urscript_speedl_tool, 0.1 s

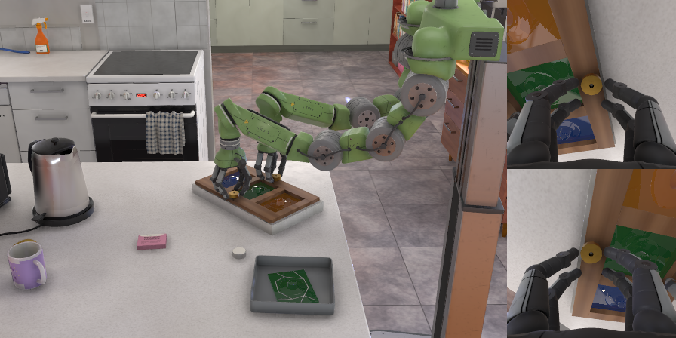R 47 856 1820, 0 100 1, -57 1 -82, 36, tips 18 -26 147, 18 26 147, -18 25 146, -18 -25 147. L -79 856 1704, 0 100 0, -89 0 -46, 37, tips 18 27 147, 18 -26 147, -18 -24 146, -18 24 146. Base. Camera 918, -1 42 91, 100 1 0

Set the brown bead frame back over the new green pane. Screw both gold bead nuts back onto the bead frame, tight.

speedl(in_tool([0.006, 0.036, 0.000, -0.03, 0.03, -2.02]), a=5) # right
rq_move(181) # right
set_thumb([0.000, 0.000, 0.000]) # right
set_index([0.000, 0.000, 0.000]) # right
set_middle([0.000, 0.000, 0.000]) # right
set_ring([0.000, 0.000, 0.000]) # right
speedl(in_tool([0.003, 0.036, -0.002, 0.00, -0.01, -2.06]), a=5) # left
rq_move(180) # left
set_thumb([0.000, 0.000, 0.000]) # left
set_index([0.000, 0.000, 0.000]) # left
set_middle([0.000, 0.000, 0.000]) # left
set_ring([0.000, 0.000, 0.000]) # left
set_base([0.000, 0.000, 0.00])
